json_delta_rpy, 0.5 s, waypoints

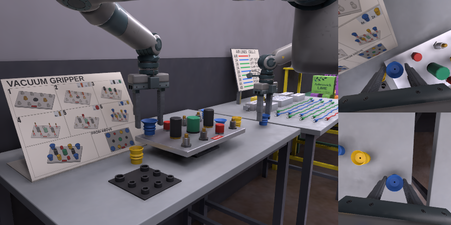R 419 -448 40, 0 0 -100, -14 -99 0, 56. L 548 170 106, 0 0 -100, -29 -96 0, 72. Base. Camera -118 797 340, 66 -72 -21, -74 -68 0

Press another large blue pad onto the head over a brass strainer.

{"right": {"position": {"x": -4.4, "y": 63.9, "z": 50.0}, "rotation": {"roll": -0.1, "pitch": -0.2, "yaw": -0.7}, "grip": 0.36}, "left": {"position": {"x": -12.9, "y": 28.9, "z": 40.0}, "rotation": {"roll": 0.1, "pitch": 0.0, "yaw": -8.5}}, "base": {"forward": 0.4, "left": 0.2, "turn_left": 0.0}}
